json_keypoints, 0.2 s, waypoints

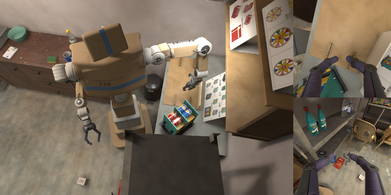R 334 -251 993, 85 11 -52, 17 -98 6, 40, tips 0 -29 146, 0 28 147. L 61 565 971, -13 -9 -99, 1 100 -9, 20, tips 0 19 146, 0 -18 146. Base. Camera 690 81 2306, -43 9 -90, 22 97 -1
{"right": {"points": [232.1, -264.2, 1055.6, 328.7, -221.2, 991.5, 338.7, -279.9, 994.9], "thumb": [0.0, -28.7, 145.8], "index": [0.0, 27.6, 146.6]}, "left": {"points": [76.4, 575.2, 1089.8, 60.8, 584.8, 969.5, 60.3, 545.3, 973.0], "thumb": [0.0, 18.6, 145.7], "index": [0.0, -17.7, 146.3]}, "base": [0.0, 0.0, 0.000]}

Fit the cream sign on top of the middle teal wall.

{"right": {"points": [232.4, -264.1, 1055.5, 329.0, -221.2, 991.3, 339.0, -280.0, 994.9], "thumb": [0.0, -28.1, 145.9], "index": [0.0, 28.1, 146.1]}, "left": {"points": [76.4, 575.1, 1089.8, 61.0, 584.9, 969.5, 60.5, 545.0, 973.0], "thumb": [0.0, 18.8, 145.8], "index": [0.0, -17.7, 146.0]}, "base": [4.2, 2.6, -0.075]}
